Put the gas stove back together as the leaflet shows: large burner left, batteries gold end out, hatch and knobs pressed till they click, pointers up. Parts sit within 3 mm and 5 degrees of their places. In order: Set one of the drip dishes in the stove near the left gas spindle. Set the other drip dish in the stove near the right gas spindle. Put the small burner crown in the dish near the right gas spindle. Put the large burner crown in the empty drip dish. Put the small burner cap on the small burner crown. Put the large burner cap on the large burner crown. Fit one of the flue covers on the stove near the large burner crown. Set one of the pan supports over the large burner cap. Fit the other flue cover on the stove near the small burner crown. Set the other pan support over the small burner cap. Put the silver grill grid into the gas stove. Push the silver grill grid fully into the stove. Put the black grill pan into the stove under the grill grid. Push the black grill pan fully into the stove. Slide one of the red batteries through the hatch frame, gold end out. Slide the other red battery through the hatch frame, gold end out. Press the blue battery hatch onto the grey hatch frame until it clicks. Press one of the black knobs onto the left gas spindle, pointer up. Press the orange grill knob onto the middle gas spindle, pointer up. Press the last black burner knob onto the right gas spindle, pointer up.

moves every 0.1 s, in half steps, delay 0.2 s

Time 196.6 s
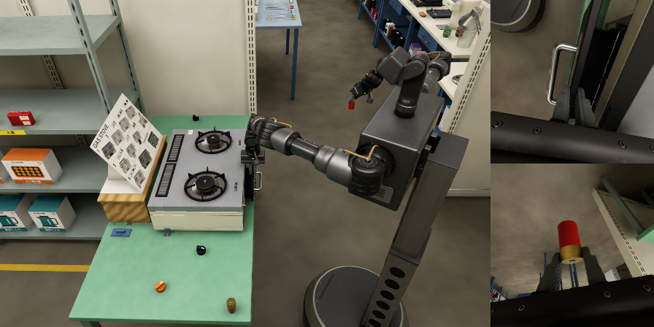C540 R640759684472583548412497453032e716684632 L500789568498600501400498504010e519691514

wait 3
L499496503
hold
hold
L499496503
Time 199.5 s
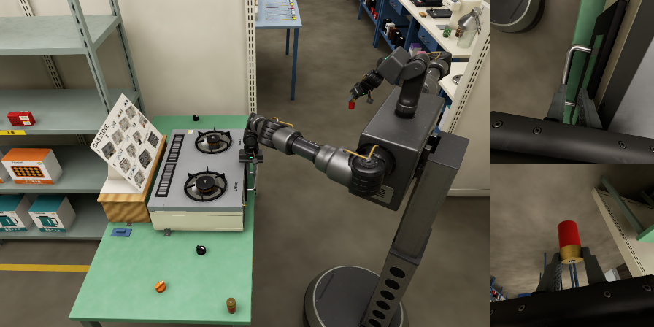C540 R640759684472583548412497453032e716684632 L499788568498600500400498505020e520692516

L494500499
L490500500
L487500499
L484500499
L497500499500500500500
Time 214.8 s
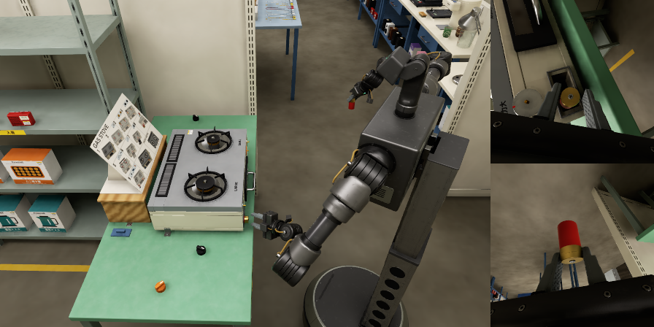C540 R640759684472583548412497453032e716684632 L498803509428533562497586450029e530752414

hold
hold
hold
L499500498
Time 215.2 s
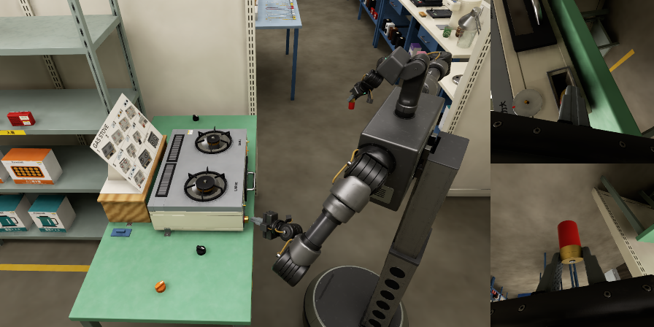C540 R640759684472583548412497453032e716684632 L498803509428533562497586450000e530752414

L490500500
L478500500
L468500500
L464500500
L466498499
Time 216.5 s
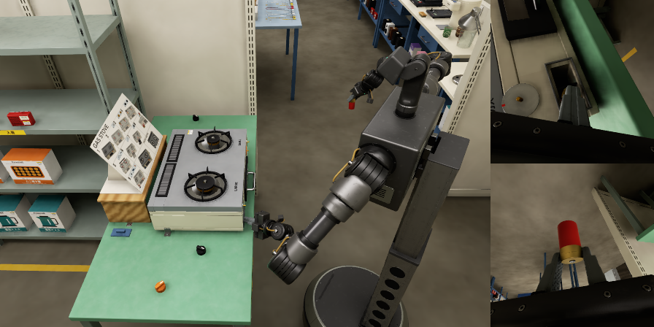C540 R640759684472583548412497453032e716684632 L490803509429533562497586450000e527749414

R437522419500450490500 L538492498
R427524404503440491500 L547490497
R428524402504438492500 L546478490
R429524400505438494500 L545454470e507490471
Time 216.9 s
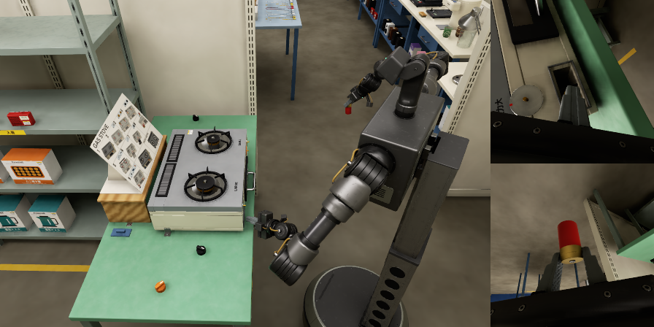C540 R631762673465584541425502433032e714685634 L494802509429533562497586450000e528750414

R428524402507440495500 L537436448
R429522403508442497500 L520428433
R431524402509442499500 L501428427
R431524402510440500500 L485430421
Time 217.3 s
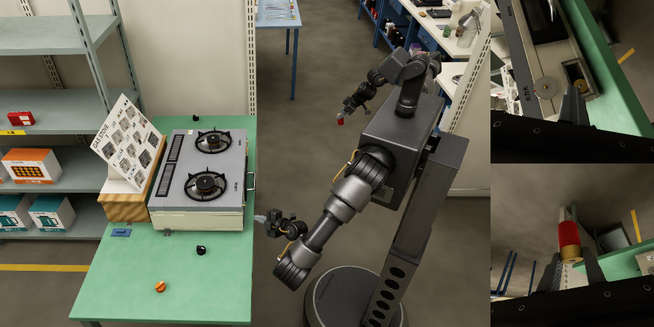C540 R617768653454584528460508409032e708686638 L503792502429533562497586450000e530748408

R431524402512442504500 L475434420501502502500
R432522404513444505500e438524523 L469436422
R431522402515444507500e431526523 L466438422
R430520405517444508500 L462440424
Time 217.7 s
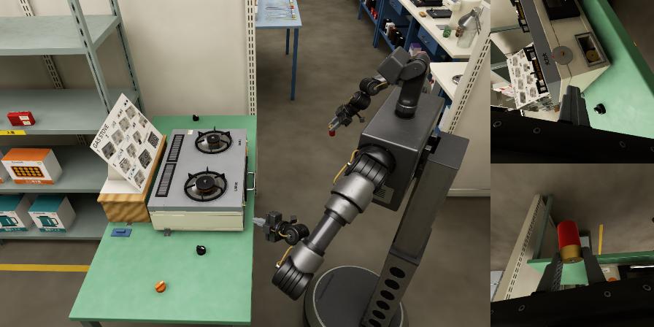C540 R602773633445582513500516401032e698691642 L500778486429533562496586450000e528734393

R431522402517444510500 L461442422
R431522402518446512500 L459442422
R432522404519448514500 L460442421
R433522405520448515500 L461442422
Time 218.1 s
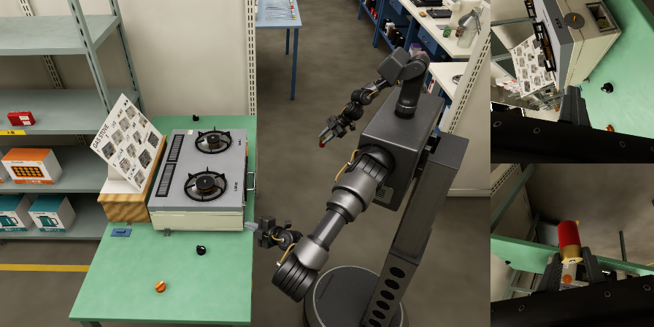C540 R590777616439579501532527409032e683698647 L493767472429533562496586450000e527712380

R433522405521450517500e419554495 L467442420
R430522405521452520500 L477438421500498500500
R430522405521452520500 L491446434
R433522405522454521500 L498468465
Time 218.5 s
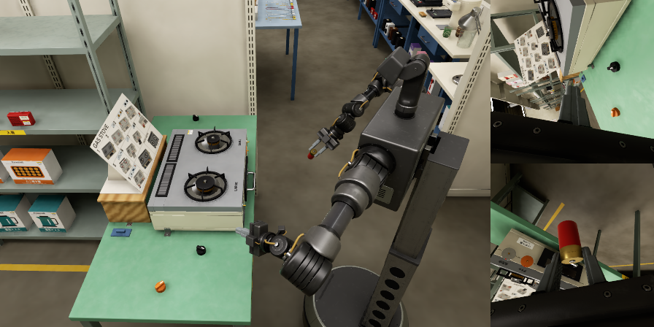C540 R574782594432572487561545435032e667709647 L485754454429533562496587450000e532688371

R433520405523454523500e419558470 L499488488
R431520406524456525500
R428522406524458525500
R428522406525460526500
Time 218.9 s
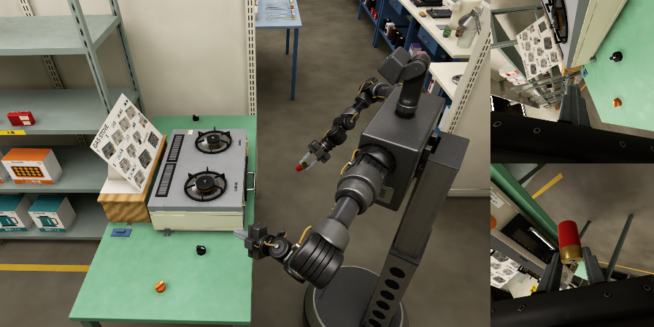C540 R561786577428565476569561461032e650721642 L484748447429533562497586450000e536676368

R431520409525462529500e422548449
R430520408526462531500
R430520408526462531500
R429520410526464531500
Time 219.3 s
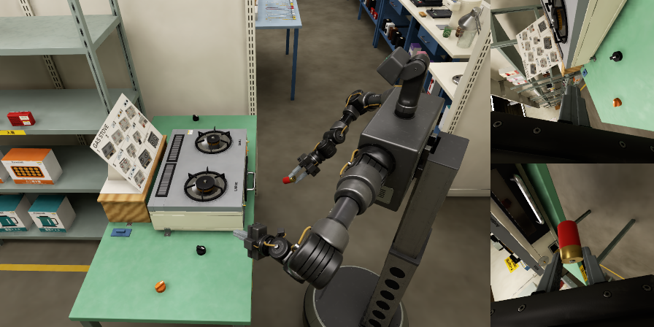C540 R545791555425556464561579496032e634733633 L484748447428533562497586450000e536676368

R427522412525466534500e425530430
R426522410525468534500e424526424
R426520413526470535500e425522418
R425520415526470535500e427518414
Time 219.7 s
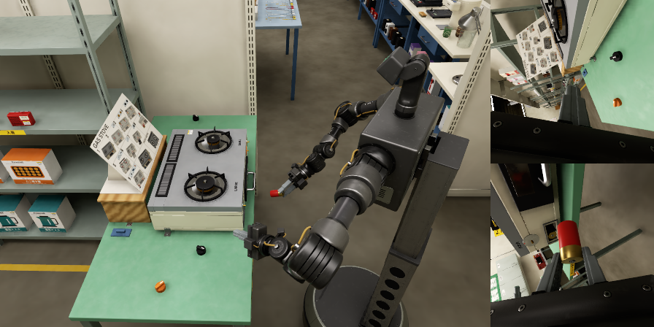C540 R530796536424546454539589525032e618740620 L484748447428533562497586450000e536676368

R427518422525474534500
R437516436520478530500
R455512456515486521500
R478506481508492512500
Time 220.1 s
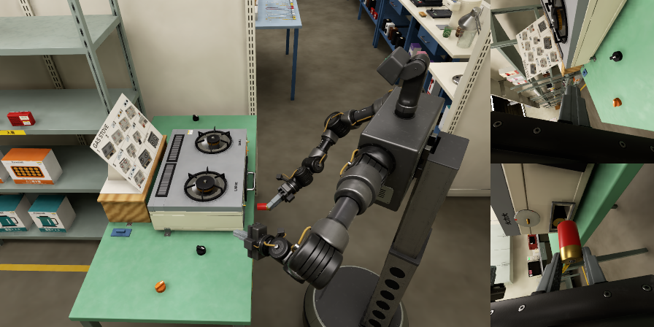C540 R517799521424538447514589544032e604744602 L484748447428533562497586450000e536676368

hold
R501500504500500500500
hold
R498500501500500500505
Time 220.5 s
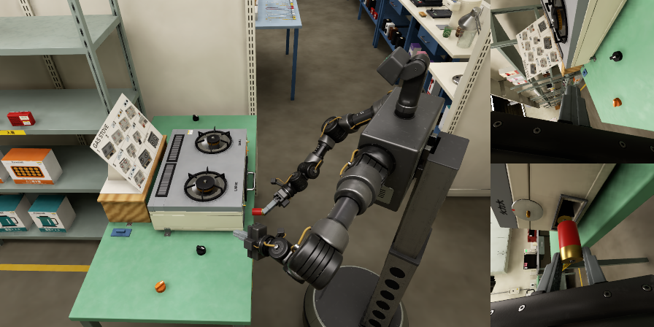C540 R511801514425534444501587550032e599745594 L484748447428533562497587450000e536676368

R487504502501492509500
R472508502501482519500
R465512505500476524500
R465512505501476526500
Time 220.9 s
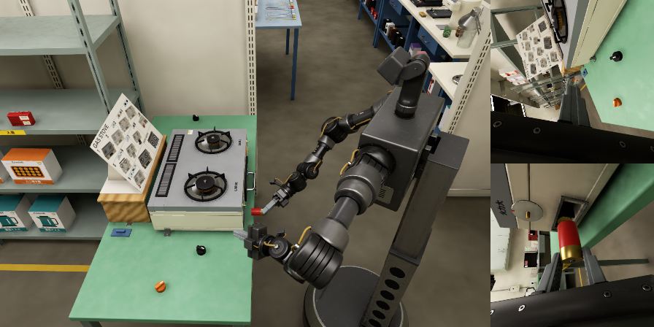C540 R509802515426532441497586550032e599745594 L484748447428533562497587450000e536676368

R476508504501484519500
R491504501 L502500499
hold
R503498501500500500500
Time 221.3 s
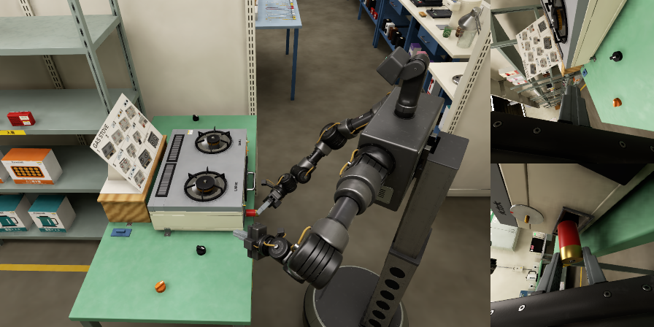C540 R503804516431521431477584549032e596747584 L484748447428533562497586450000e536676368

hold
hold
R498502501
R494502502
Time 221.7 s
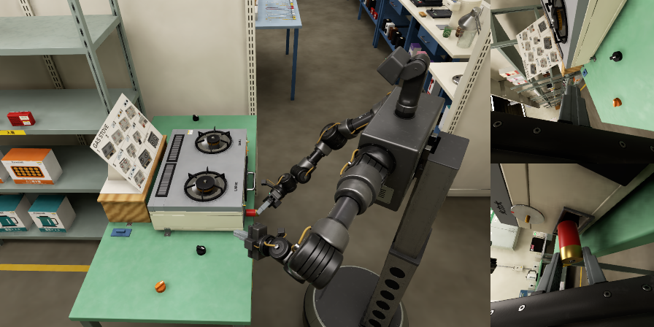C540 R503804516431521431477584549032e596747584 L484748447428533562497586450000e536676368

R492502503
R491502504
R492504506
R493506507
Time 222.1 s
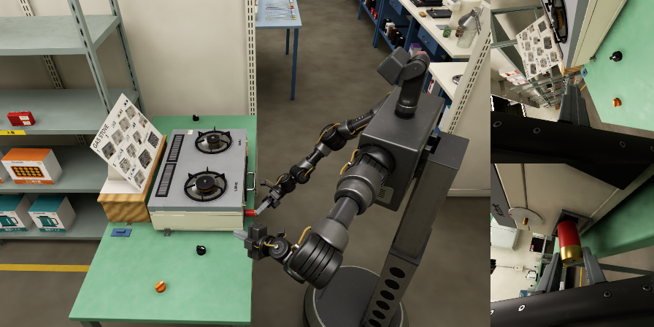C540 R502804516431521431477584549032e595748583 L484748447428533562497587450000e536676368

R496506508
R497508509
R497504507
R495502503499504496500
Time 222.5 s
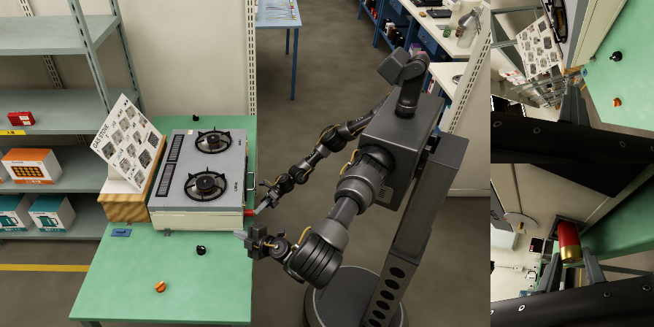C540 R500806517431521431477584549032e595748581 L484748447428533562497587450000e536676368

R491500501500510490500
R490498500501512487500
R492498498501512487500
R493498500501512487500
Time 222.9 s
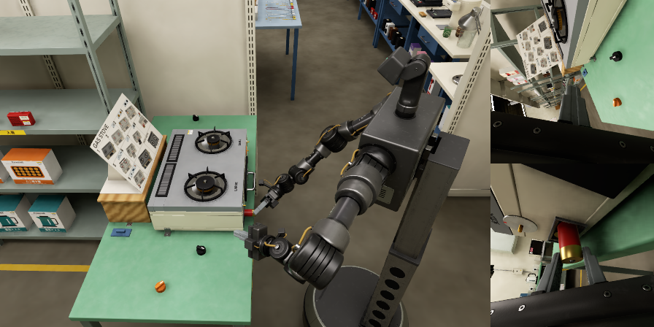C540 R499805517429523433481585549032e595748580 L484748447428533562497587450000e536676368

R493498497499512488500
R492496498499512488500
R492496498499512488500
R492496498499510488500
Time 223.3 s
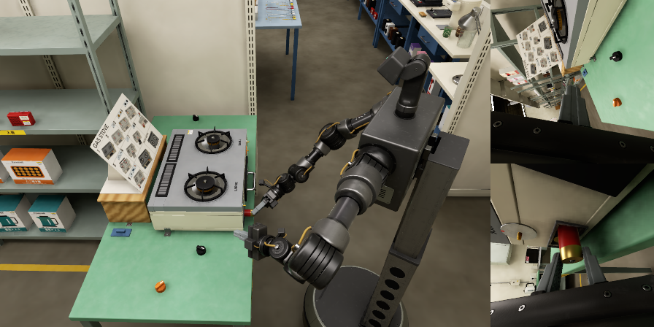C540 R498804516427528438490586550032e594746583 L484748447428533562497587450000e536676368

R492496498500508493500
R490498500499504496500
R487498499
R487498499
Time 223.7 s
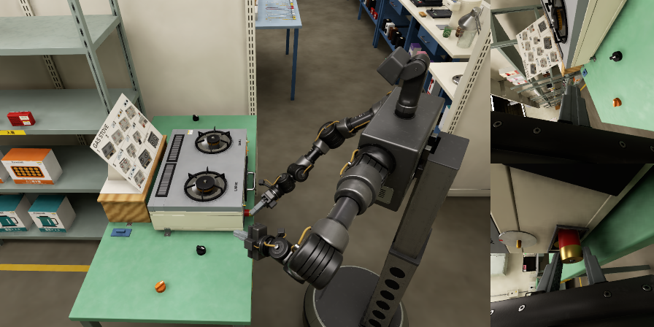C540 R496804516425534444501586551032e593745583 L484748447428533562497587450000e536676368

R487498499
R488498501
R488498501
R490498500
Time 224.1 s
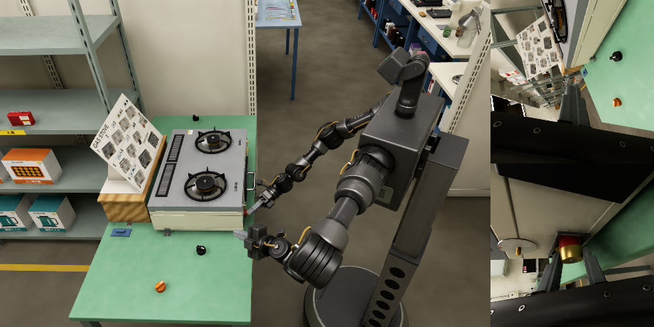C540 R493804516425534444502586550032e592744581 L484748447428533562497587450000e536676368

hold
hold
hold
R501500502500500500516
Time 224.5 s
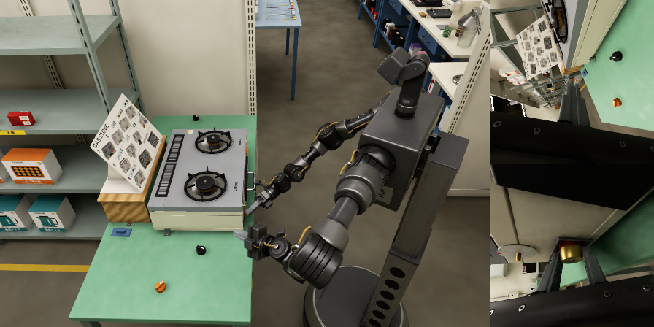C540 R492804516425534444502586550032e591744579 L484748447428533562497587450000e536676368

hold
hold
hold
R509500499
R528500498
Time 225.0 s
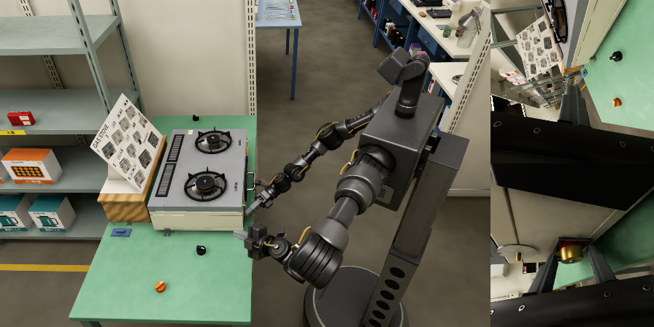C540 R492803516425534444502586550048e591744579 L484748447428533562497586450000e536676368

R540500499
R534498501
R519498499
hold
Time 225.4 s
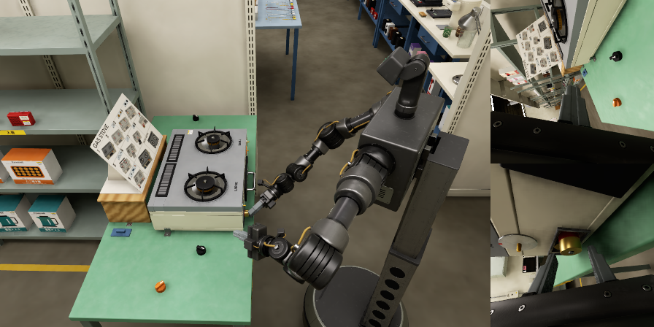C540 R496804516425534444502586550048e593745583 L484748447428533562497587450000e536676368

hold
R500500500500500500460
R501500502500500500460
R501500502500500500460e496496501
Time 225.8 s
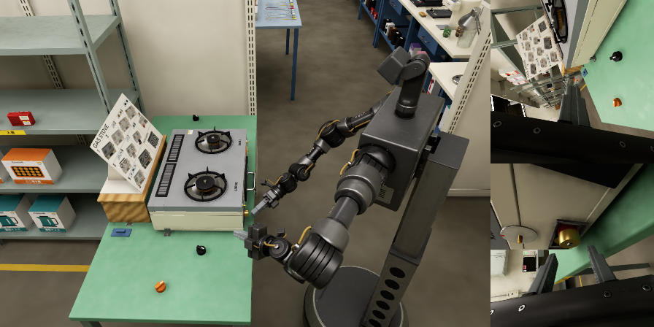C540 R498803515425534444502586550048e594745585 L484748447428533562497587450000e536676368

R500500500500500500470e496496501
R500498500e497498499
Re500498500
hold
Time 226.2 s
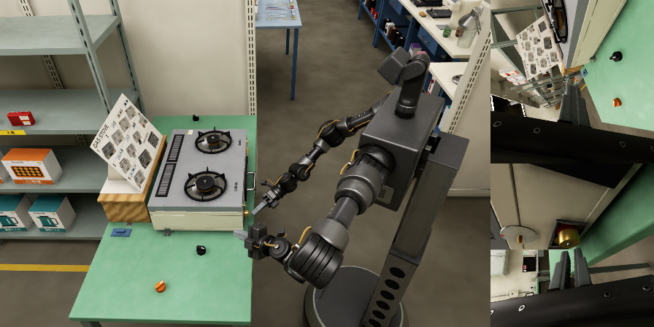C540 R499803516425534444502586550001e593745586 L484748447428533562497586450000e536676368

R493500500
R479500502
R470500501
R467500501
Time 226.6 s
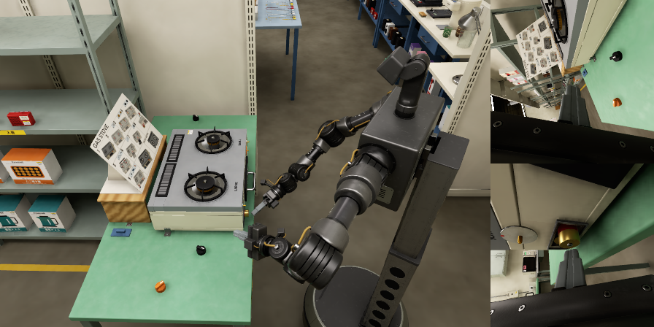C540 R498803516425534444502586550000e593744585 L484748447428533562497587450000e536676368

R470498501
R475500503
R484498501
hold
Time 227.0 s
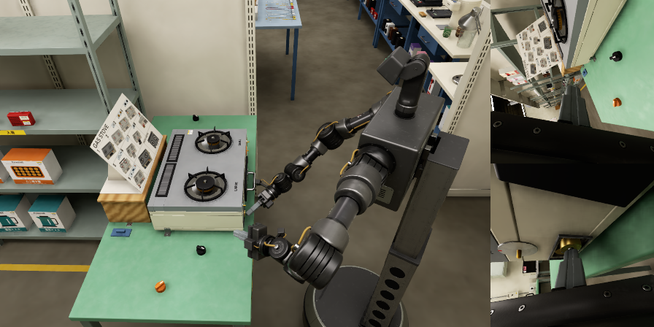C540 R492803516425534444502586550000e590743580 L484748447428533562497587450000e536676368

hold
hold
R517496500
R536492500
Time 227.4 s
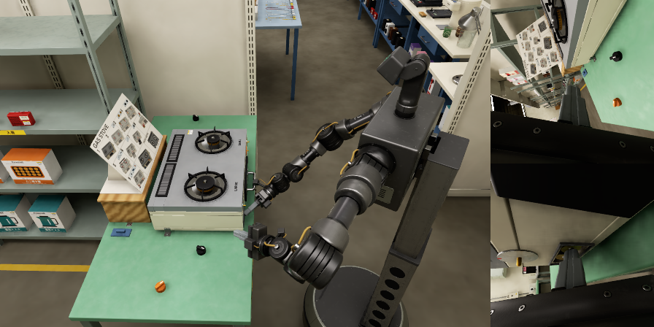C540 R490803516425534444502586550000e589743577 L484748447428533562497587450000e536676368

R548488499
R548482499
R549458498
R551432497e510470571
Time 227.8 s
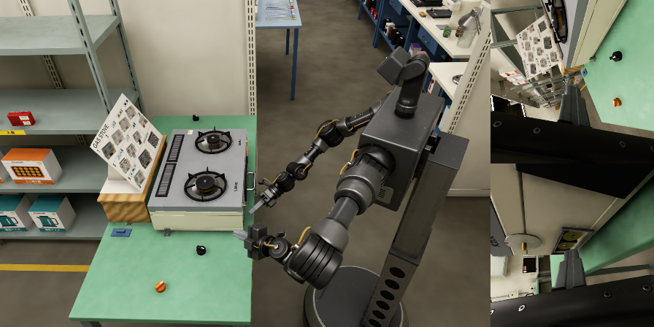C540 R497801516425534444502586550000e592743584 L484748447428533562497587450000e536676368

R542412498e504456570
R530404499e496452558
R516398499e491446547
R506398498e485444539
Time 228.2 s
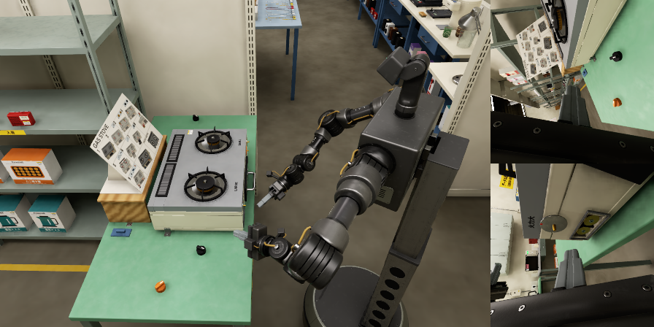C540 R506787515424534444502586550000e595738598 L484748447428533562497587450000e536676368

R494398499e481438530
R490400500e478434525
R484398501e476432519
R479402502e476432514
